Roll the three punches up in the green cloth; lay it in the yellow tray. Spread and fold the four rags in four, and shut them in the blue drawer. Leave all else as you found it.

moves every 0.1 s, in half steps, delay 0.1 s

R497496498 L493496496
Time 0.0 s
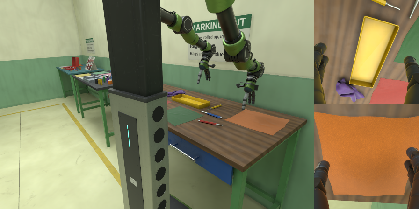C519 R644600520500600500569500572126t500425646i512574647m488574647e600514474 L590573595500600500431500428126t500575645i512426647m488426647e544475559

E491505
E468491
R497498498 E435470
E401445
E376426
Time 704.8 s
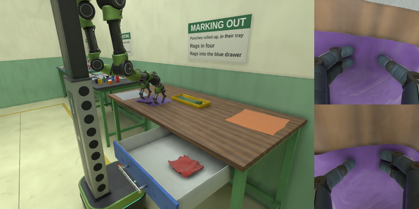C519 R504619609500600500420500440033t500476644i512526645m488526646e449535529 L472619651500600500577500564032t500523643i512474645m488474645e382535611

Rt500506499i500493500m500493499 Lt500493499i500508499m500508499
Rm500496500 L499504501t500497500i500505500m500505500
R500504500t500491503i500505502m500505502 L499504501t500501501i500501501m500501501
Rt500491503i500507503m500507503 Lt500502502i500499502
R499500499i500508502m500508502 L499500499t500502502
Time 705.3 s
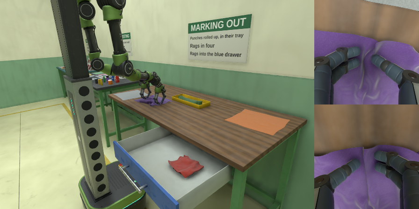C519 R504619610500600500420500440028t500477644i512522645m488522646e449535529 L472620651500600500577501564019t500517643i512481644m488481644e382535612

Rt500495501i500507502m500508502 Lm500499501
Rt500496501i500507502 L499500499i500500501m500500501
Ri500506502 Lt500499500m500501501
Rm500504501 Li500501501
Lt500500501
Li500500501
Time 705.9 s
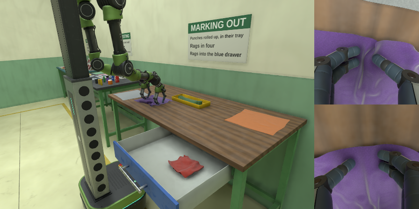C519 R504619610500600500420500440039t500472646i512527647m488528647e449535529 L472619651500600500577501564019t500518645i512482646m488481646e382535611

Rt500501499i500501500m500500499
Rt500506498i500496499m500495499 L499504499t500501500
Rt500510497i500493498m500492498 L500506500t500502500m500499500
R499506499t500513496i500490497m500489497 Lt500503501i500499501m500499501
Ri500491498m500491498
Rt500494503i500504502m500503502 L499508499t500503501i500498501m500499501
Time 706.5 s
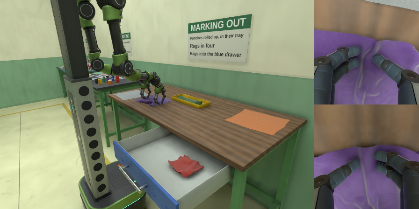C519 R504620610500600500420500440017t500484642i512518644m488519644e449535529 L472619651500600500577500564021t500519645i512481646m488481646e382535612

R500504500t500494503i500505502m500504502 Lt500501500i500499500
Rt500493503i500506503m500505503 L499506499t500497499i500502500m500502500
R500508497t500498501m500502501 Lt500493498i500505499m500505499
Rt500502500i500500501m500499500 Lt500489496i500508498m500508498
R500508497t500506498i500497499m500496499 Lt500489496i500508498m500508498
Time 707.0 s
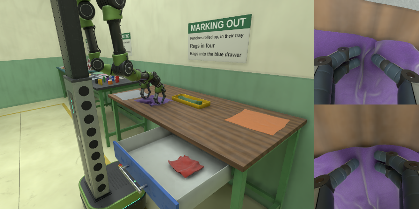C519 R504619610500600501420500440024t500479645i512520646m488521646e449535529 L472619651500600500577501564012t500513643i512485645m488485645e382535612

R500506497t500507498i500495499m500495499 L501504501t500494498
L501504501t500499500i500502500m500502500
Rt500502500 L500504500t500503502i500499501m500499501
Rt500500501i500500501 Lt500504503i500498502
R497506497t500498501m500500501 L497506500t500504503i500497502m500497502
